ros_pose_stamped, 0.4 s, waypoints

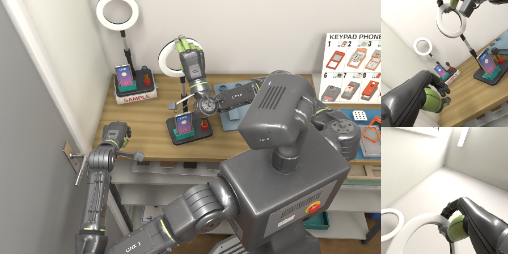R 554 32 407, 99 -16 1, 0 5 100, 17, tips 15 35 123, 23 67 125, 7 67 126, -10 43 56, -22 42 51. L 457 301 186, 37 -21 -90, -78 45 -43, 4, tips 15 -37 124, 24 -56 125, 6 -56 125, -10 -40 66, -22 -39 60. Base. Camera -313 385 1148, 57 -24 -78, -45 -89 -5
right_pose: {position: {x: 0.5537, y: 0.0323, z: 0.4075}, orientation: {x: 0.523, y: 0.471, z: 0.447, w: 0.551}}
right_gripper: {position: 0.0166}
right_thumb: {thumb_x: 0.0154, thumb_y: 0.0353, thumb_z: 0.1227}
right_index: {index_x: 0.0225, index_y: 0.0667, index_z: 0.1252}
right_middle: {middle_x: 0.0066, middle_y: 0.0672, middle_z: 0.1256}
right_ring: {ring_x: -0.0101, ring_y: 0.0427, ring_z: 0.0560}
right_little: {little_x: -0.0218, little_y: 0.0420, little_z: 0.0505}
left_pose: {position: {x: 0.4572, y: 0.3012, z: 0.1862}, orientation: {x: -0.490, y: 0.844, z: -0.188, w: 0.113}}
left_gripper: {position: 0.0043}
left_thumb: {thumb_x: 0.0148, thumb_y: -0.0371, thumb_z: 0.1242}
left_index: {index_x: 0.0235, index_y: -0.0564, index_z: 0.1253}
left_middle: {middle_x: 0.0063, middle_y: -0.0564, middle_z: 0.1250}
left_ring: {ring_x: -0.0099, ring_y: -0.0398, ring_z: 0.0662}
left_little: {little_x: -0.0215, little_y: -0.0389, little_z: 0.0600}
base: {forward: 0.0000, left: 0.0000, turn_left: 0.000}

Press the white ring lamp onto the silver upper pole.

right_pose: {position: {x: 0.5553, y: 0.0325, z: 0.3864}, orientation: {x: 0.525, y: 0.476, z: 0.442, w: 0.550}}
right_gripper: {position: 0.0015}
right_thumb: {thumb_x: 0.0205, thumb_y: 0.0690, thumb_z: 0.1052}
right_index: {index_x: 0.0205, index_y: 0.0437, index_z: 0.1172}
right_middle: {middle_x: 0.0055, middle_y: 0.0462, middle_z: 0.1166}
right_ring: {ring_x: -0.0102, ring_y: 0.0429, ring_z: 0.0558}
right_little: {little_x: -0.0214, little_y: 0.0420, little_z: 0.0505}
left_pose: {position: {x: 0.4573, y: 0.3013, z: 0.1862}, orientation: {x: -0.490, y: 0.844, z: -0.187, w: 0.113}}
left_gripper: {position: 0.0045}
left_thumb: {thumb_x: 0.0149, thumb_y: -0.0367, thumb_z: 0.1240}
left_index: {index_x: 0.0236, index_y: -0.0560, index_z: 0.1255}
left_middle: {middle_x: 0.0063, middle_y: -0.0565, middle_z: 0.1248}
left_ring: {ring_x: -0.0099, ring_y: -0.0397, ring_z: 0.0661}
left_little: {little_x: -0.0213, little_y: -0.0389, little_z: 0.0601}
base: {forward: -0.0001, left: -0.0001, turn_left: 0.000}
